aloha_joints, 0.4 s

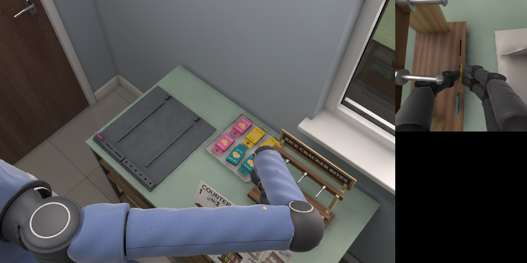R joints 83 59 -123 95 -65 -28 -36, 644 -625 83, 3 -40 -92, -96 23 -13, 0, tips 0 -12 177, 15 10 179, -15 10 178. Torso joints 905. Base. Camera 18 -694 1620, 43 31 -85, 52 -85 -4
[1.443, 1.024, -2.147, 1.662, -1.129, -0.480, -0.623, 0.00, 0.000, -0.012, 0.177, 0.015, 0.010, 0.179, -0.015, 0.010, 0.178, 0.905, 0.000, 0.000, 0.000]

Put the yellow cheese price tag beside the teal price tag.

[1.447, 1.022, -2.151, 1.659, -1.126, -0.478, -0.625, 0.00, 0.000, -0.008, 0.175, 0.015, 0.007, 0.177, -0.015, 0.007, 0.177, 0.904, 0.000, 0.000, 0.000]
